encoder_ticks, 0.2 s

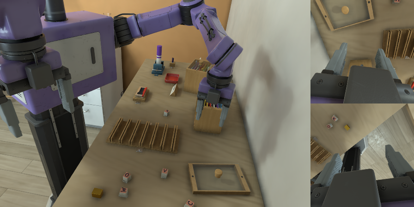R joints 152 62 59 124 -14 -118 97, 360 -225 340, 0 0 -100, 0 -100 0, 94. L joints 116 41 63 95 -42 -96 1, 528 189 195, -1 0 -100, -97 -25 1, 62. Torso joints 746. Base. Camera 739 -358 593, -52 66 -53, 77 64 4
3775,2748,2718,3463,1887,700,3150,94,3371,2515,2765,3134,1571,959,2064,62,746,0,0,2048

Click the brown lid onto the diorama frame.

3774,2749,2718,3463,1887,700,3150,94,3313,2417,2761,2994,1562,997,2130,62,746,0,0,2048
